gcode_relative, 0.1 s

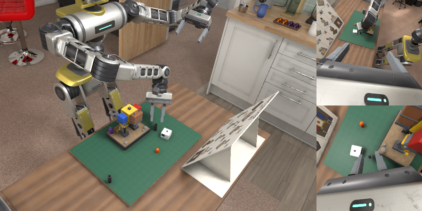R 472 -50 880, 31 -41 -86, -80 -60 0, 34. L 384 271 1142, 3 -80 -59, -100 -4 0, 110. Base. Camera 920 -766 1666, -41 65 -64, 79 60 10

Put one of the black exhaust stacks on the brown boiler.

T1 G91 G1 X0.2 Y0.0 Z-8.9 A0.0 B0.0 C0.0 S20.6
